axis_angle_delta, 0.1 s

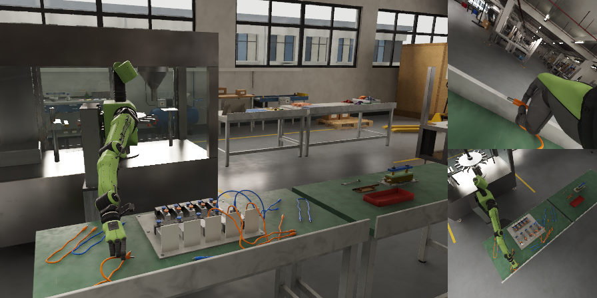R 20 -902 961, 8 -27 -96, 10 -96 28, 0, tips 19 37 105, 19 57 107, 7 45 63, -10 43 56. Base. Camera 37 -2046 1629, 28 93 -24, 96 -28 1

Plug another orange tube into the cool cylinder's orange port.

position: -0.6 -1.7 0.5; rotation: -0.69 -0.15 -0.71 9.2; thumb: 0.3 2.6 -2.0; index: 0.6 -2.5 -2.0; middle: 0.0 0.0 0.0; ring: 0.0 0.0 0.0
base: 0.0 0.0 0.0
